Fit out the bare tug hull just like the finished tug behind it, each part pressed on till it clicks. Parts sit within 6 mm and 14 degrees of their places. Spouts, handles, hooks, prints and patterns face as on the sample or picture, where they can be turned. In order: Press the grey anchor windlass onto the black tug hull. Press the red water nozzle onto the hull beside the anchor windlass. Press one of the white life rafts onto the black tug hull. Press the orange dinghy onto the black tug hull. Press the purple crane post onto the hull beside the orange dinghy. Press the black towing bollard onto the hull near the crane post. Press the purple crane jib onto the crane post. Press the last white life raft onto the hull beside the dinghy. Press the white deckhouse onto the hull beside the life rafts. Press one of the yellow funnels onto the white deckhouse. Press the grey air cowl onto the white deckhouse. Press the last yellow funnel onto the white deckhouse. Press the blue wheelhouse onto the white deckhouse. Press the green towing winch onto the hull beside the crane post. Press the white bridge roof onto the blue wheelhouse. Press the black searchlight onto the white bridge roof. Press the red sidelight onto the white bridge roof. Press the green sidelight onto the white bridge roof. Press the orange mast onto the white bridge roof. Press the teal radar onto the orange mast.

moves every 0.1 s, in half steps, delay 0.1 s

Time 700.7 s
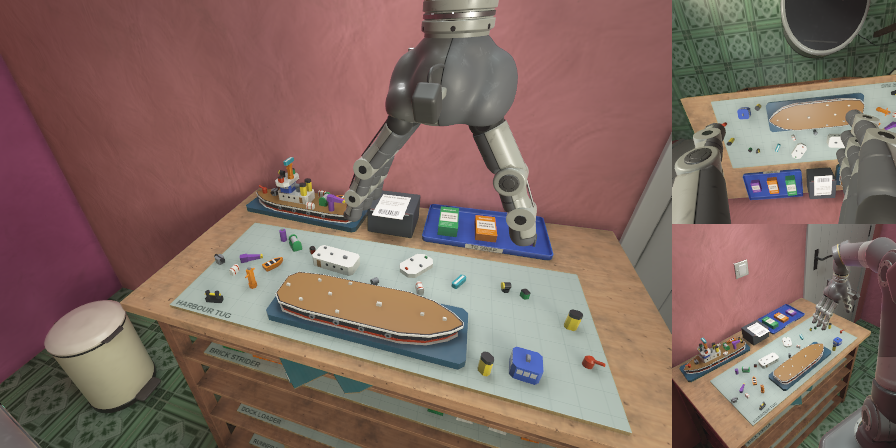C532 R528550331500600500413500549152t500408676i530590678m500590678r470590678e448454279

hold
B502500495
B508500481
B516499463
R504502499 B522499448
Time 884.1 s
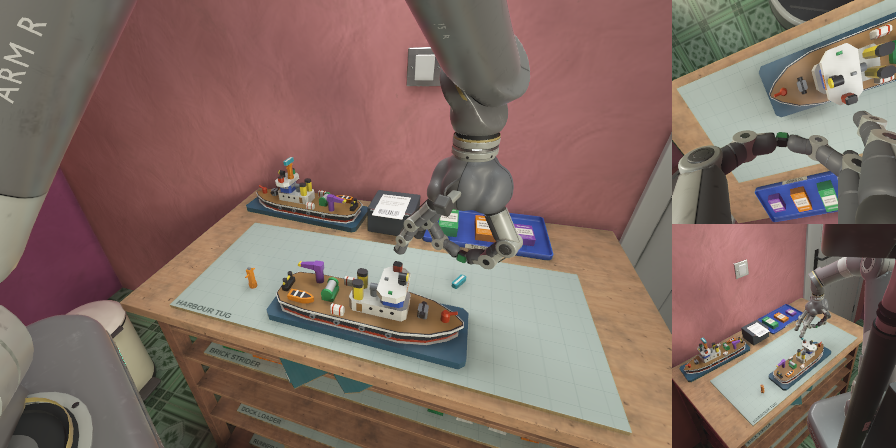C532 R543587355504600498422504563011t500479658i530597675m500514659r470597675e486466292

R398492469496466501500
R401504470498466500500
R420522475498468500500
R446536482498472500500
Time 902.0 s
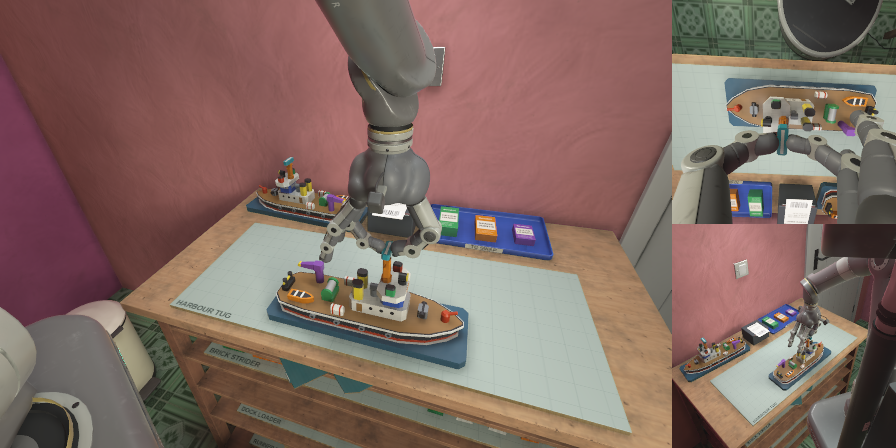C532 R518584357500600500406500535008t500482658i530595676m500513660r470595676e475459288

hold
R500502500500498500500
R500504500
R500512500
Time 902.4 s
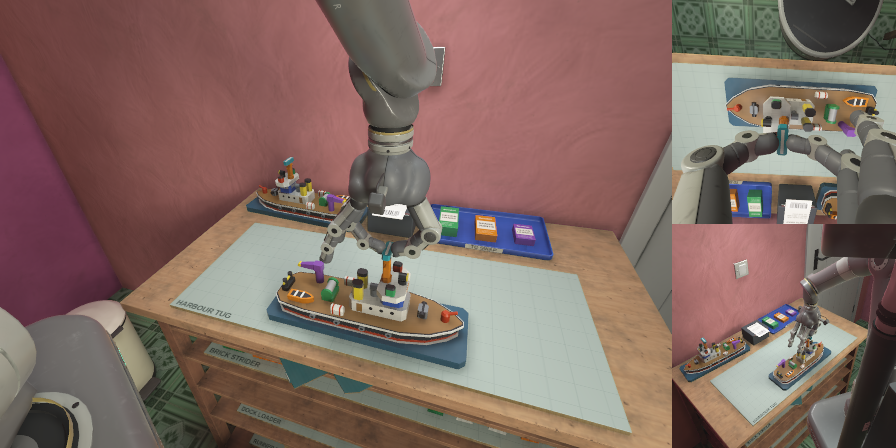C532 R518584357500600500406500534008t500482658i530595676m500513660r470595676e475459288

R498518500
R498512500
R500504498
hold
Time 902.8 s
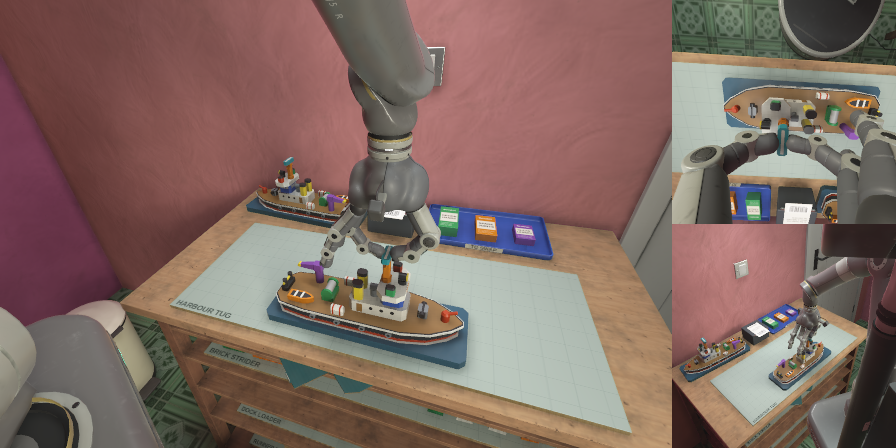C532 R518586357501600500406501534008t500482657i530595676m500513660r470595676e476460288

hold
R500508500t500506497i500502499m500489494r500502499
R500514500t500512494i500506497m500481488r500506497
R500518500t500518490i500504498m500472480r500505498
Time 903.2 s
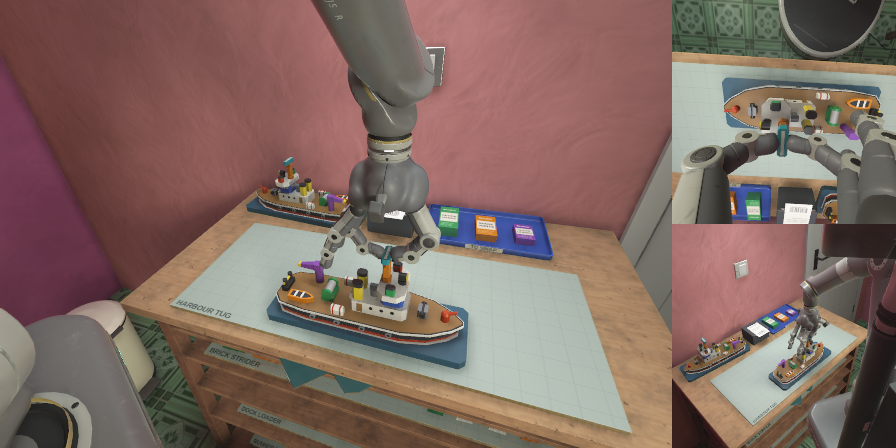C532 R518587357501600500406501534007t500482657i530597675m500512658r470597675e476460288

R500522500i500501500m500472481r500501500
R500524498i500498501m500473483r500497501
R500526498t500517491i500497502r500496502
Ri500497501m500473485
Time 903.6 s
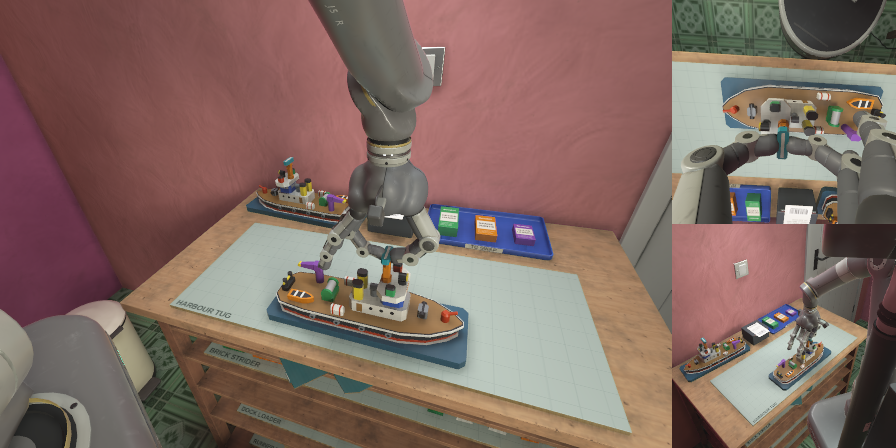C532 R518588357501600500406501534006t500483655i530597675m500512655r470596675e477460289

hold
R502522498
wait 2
R502528498
R502532498
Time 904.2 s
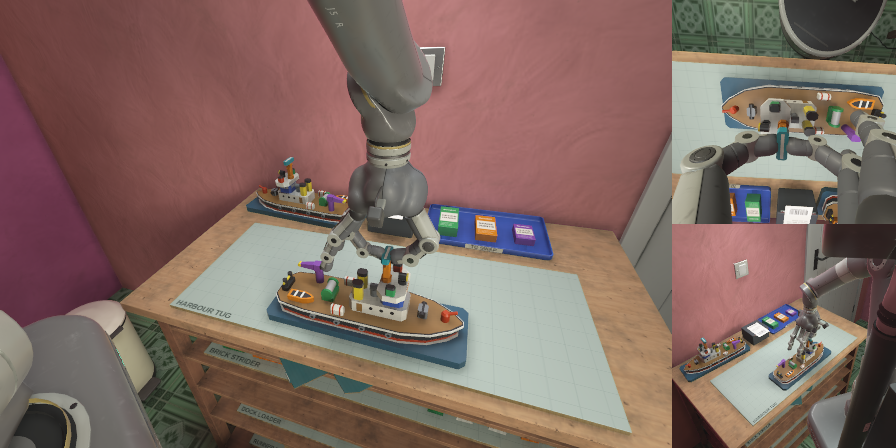C532 R518588357501600500406501534006t500482655i530595676m500512654r470596676e477460289

R502532498i500499500m500474489r500499500
hold
hold
R502514498t500509497m500486496
R502502498t500501500i500501500m500498500r500501500
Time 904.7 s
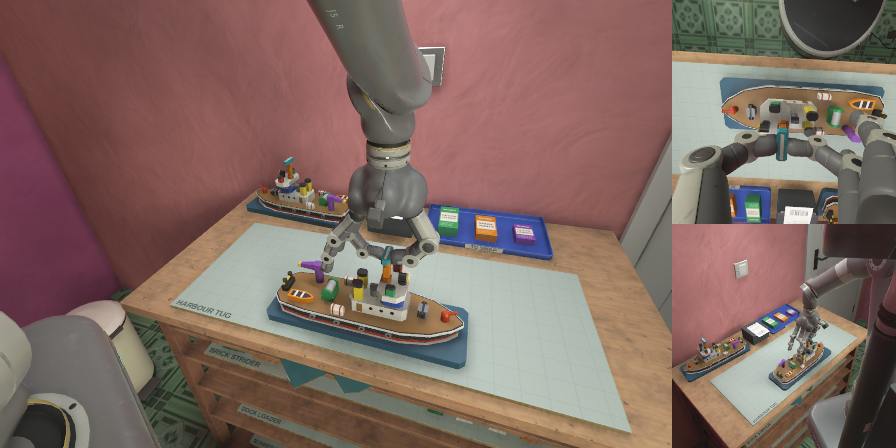C532 R518589357501600500406501534006t500482655i530594676m500511653r470594676e477460289

R502500498t500499499m500500499
Rt500497499m500501499
Rt500496500m500501499
Rt500493502i500508496m500506501r500508496
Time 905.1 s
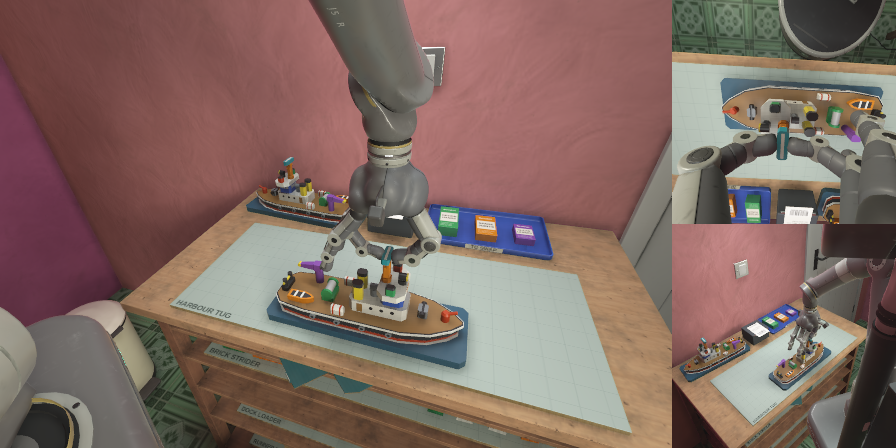C532 R518588357500600500406500534011t500480655i530595676m500514654r470596676e477460289

Rt500493502i500518490m500510505r500517491
Rt500495502i500520488m500512506r500518489
Ri500518488m500507504r500514490
Ri500512491r500511491
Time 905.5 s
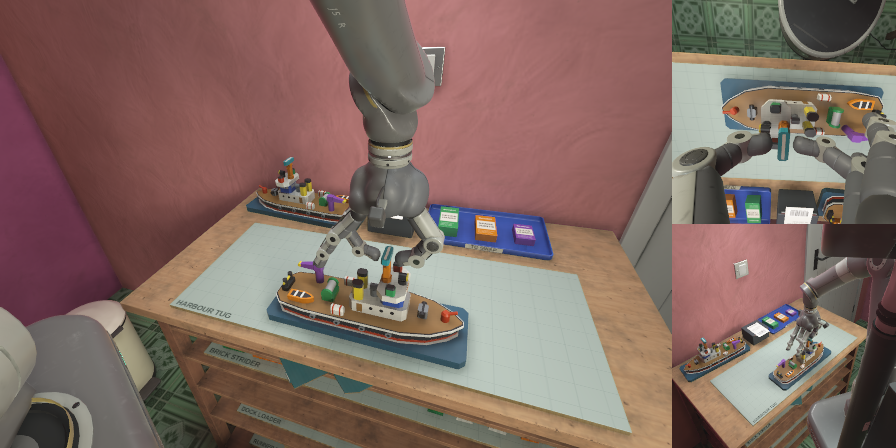C532 R518588357500600500406500534028t500473657i530613666m500525659r470612667e477460289

Rt500495501i500508494m500504501r500510492
Rt500489504i500505496m500512506r500507494
Rt500486510m500515511
Rr500502498
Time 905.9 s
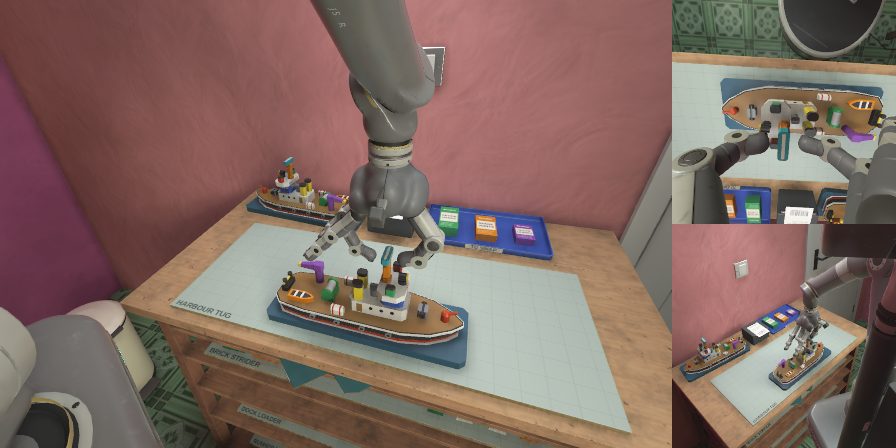C532 R518588357500600500406500534044t500466660i530624657m500533663r470623658e477460289

Rt500493506
hold
hold
hold
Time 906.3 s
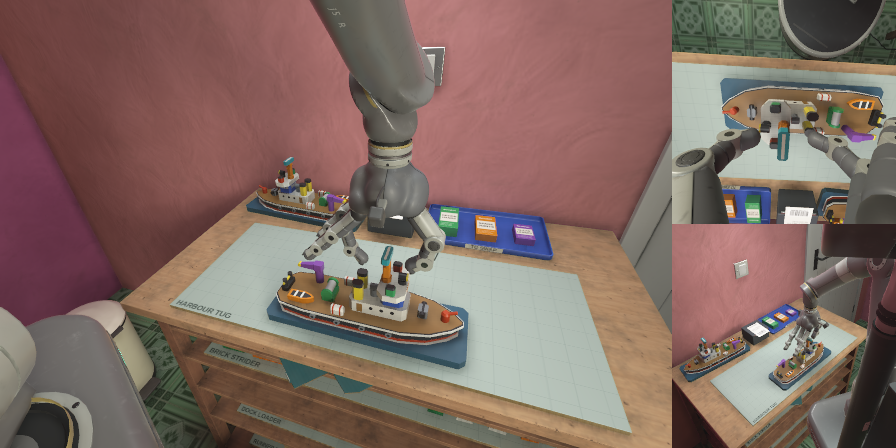C532 R518588357500600500406500534061t500457668i530625657m500541670r470624657e477460289

hold
Rt500501500
Rt500500501
R500498500t500500501
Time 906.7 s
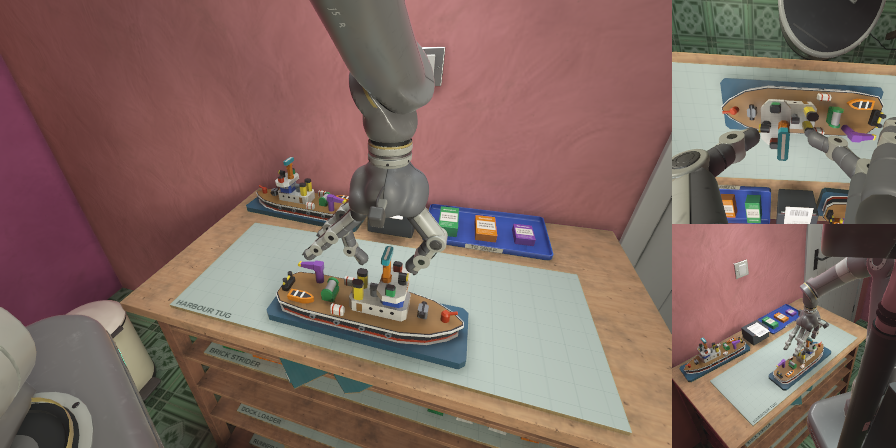C532 R518588357500600500406500534062t500456669i530625657m500541670r470624657e477460289

R500494500
R500484500
R500470500t500500499
R500452500
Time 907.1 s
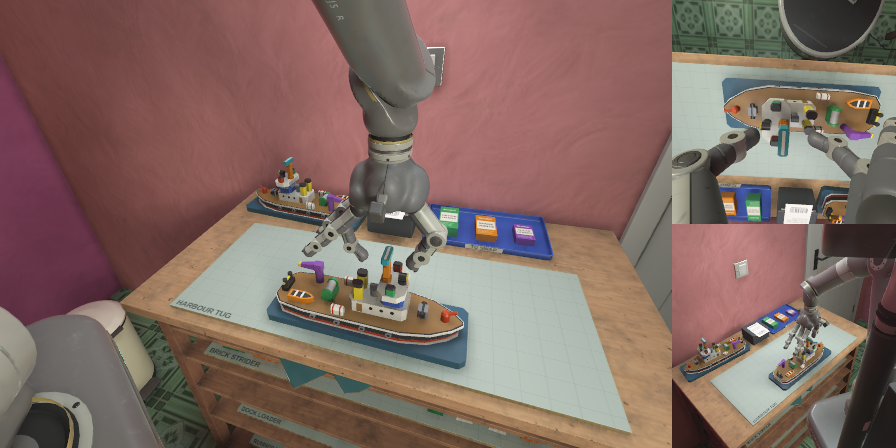C532 R518585357500600500406500534062t500457669i530625657m500541670r470624657e475459288

R497436496
R488426488
R478426480
R472438473
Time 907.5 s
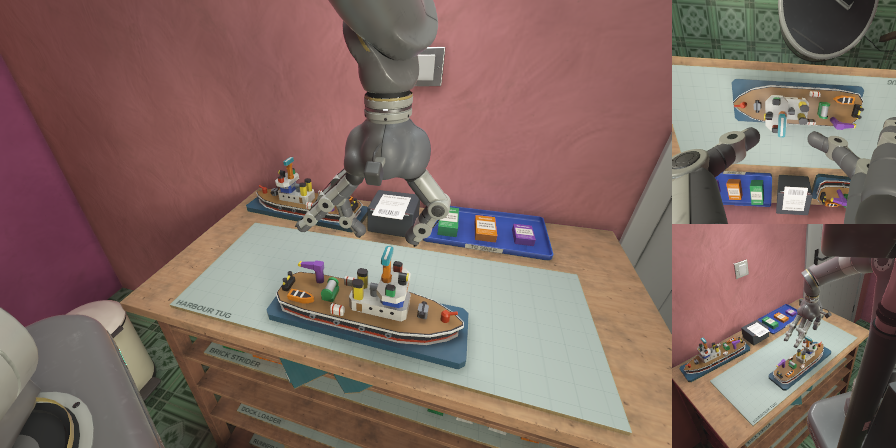C532 R515569354501600500406501534062t500457668i530625657m500541670r470624657e463454284

R472456473
R480474480
R490488490
R495496497
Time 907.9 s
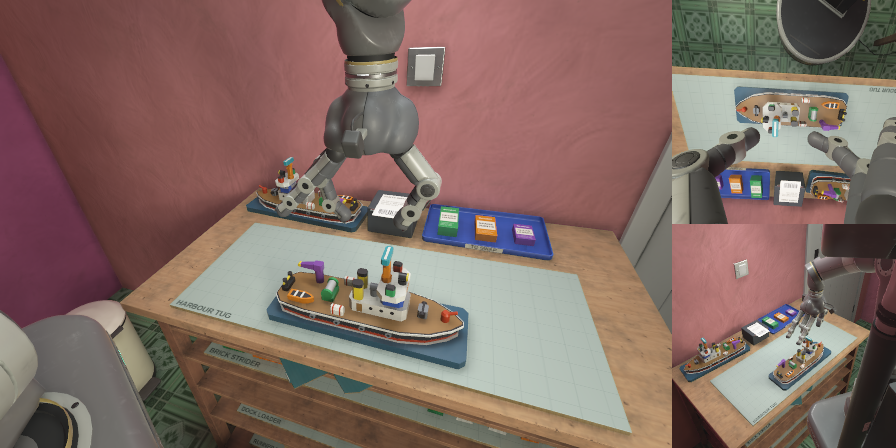C532 R511562350501600500406501534062t500457668i530625657m500541670r470624657e453451282

hold
hold
hold
hold
